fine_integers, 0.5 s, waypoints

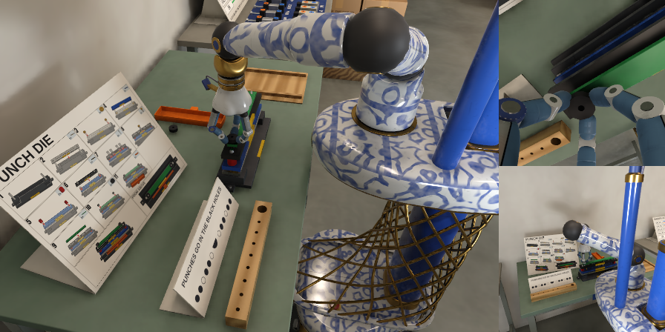R 422 120 954, 0 -1 -100, -90 -45 0, 20, tips 0 -20 145, 19 6 145, -8 12 143. Base. Camera 233 854 1530, 15 -73 -66, -98 -20 0
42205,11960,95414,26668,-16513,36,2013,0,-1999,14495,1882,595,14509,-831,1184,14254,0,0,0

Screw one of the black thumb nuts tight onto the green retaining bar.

42341,11815,95474,26745,-16374,36,3229,0,-2741,14517,2528,1097,14553,-1754,1628,14368,8,-9,-3
